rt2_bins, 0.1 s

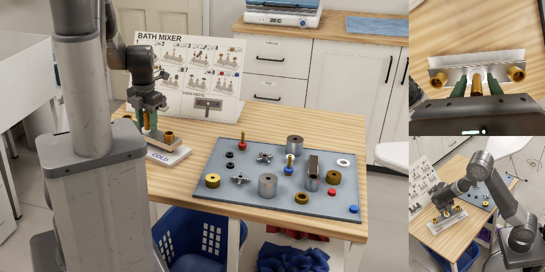R 490 -267 78, 0 0 -100, -88 -48 0, 46. Base. Camera -660 67 737, 78 -36 -51, -42 -91 0

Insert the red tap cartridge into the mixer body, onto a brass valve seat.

0 128 128 130 128 128 128 148 128 128 128
